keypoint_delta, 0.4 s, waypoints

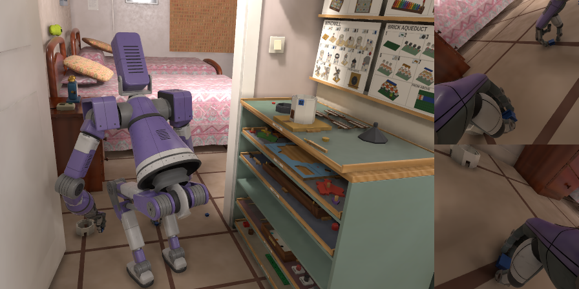R -305 1218 1857, 0 100 0, -84 0 54, 32, tips 15 24 125, 23 71 126, 6 71 125, -10 40 66. L -575 1131 1637, 0 100 0, -6 0 -100, 11, tips 15 -35 124, 24 -60 125, 6 -60 125, -10 -43 56. Base. Camera 1235, 2 35 94, 100 -5 0

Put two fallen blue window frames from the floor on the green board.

R499501500494501505509501495t500505500i500495500m500495500r500500500 L500500500501500511500500490t500489496i499506498m500505498r500500500 B500500500
